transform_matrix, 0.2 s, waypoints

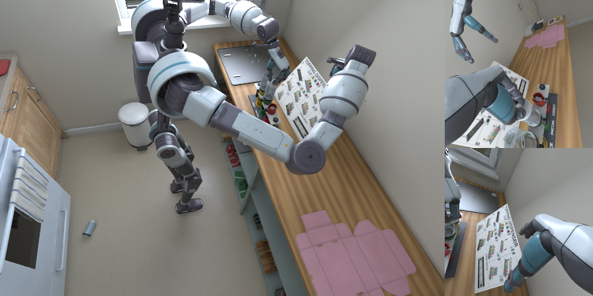R 723 -194 1230, 1 -1 -100, 64 77 0, 119, tips 21 -14 152, 30 130 154, 6 130 155. L 541 3 1125, -3 -2 -100, -52 86 -1, 8, tips 22 -37 153, 30 -64 155, 6 -66 153. Base. Camera -134 -870 2012, 24 51 -83, 94 -34 7
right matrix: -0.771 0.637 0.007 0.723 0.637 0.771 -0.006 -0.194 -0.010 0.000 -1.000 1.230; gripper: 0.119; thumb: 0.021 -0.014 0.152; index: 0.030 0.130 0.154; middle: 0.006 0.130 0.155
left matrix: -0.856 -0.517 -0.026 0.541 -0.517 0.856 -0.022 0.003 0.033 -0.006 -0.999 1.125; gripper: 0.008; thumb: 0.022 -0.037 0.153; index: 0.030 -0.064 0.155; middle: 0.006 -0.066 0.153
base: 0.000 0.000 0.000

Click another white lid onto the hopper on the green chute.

right matrix: -0.771 0.637 0.007 0.724 0.637 0.771 -0.006 -0.194 -0.009 0.000 -1.000 1.230
left matrix: -0.856 -0.516 -0.025 0.541 -0.516 0.856 -0.023 0.003 0.034 -0.007 -0.999 1.117; gripper: 0.000; thumb: 0.023 -0.045 0.151; index: 0.030 -0.056 0.152; middle: 0.006 -0.065 0.153
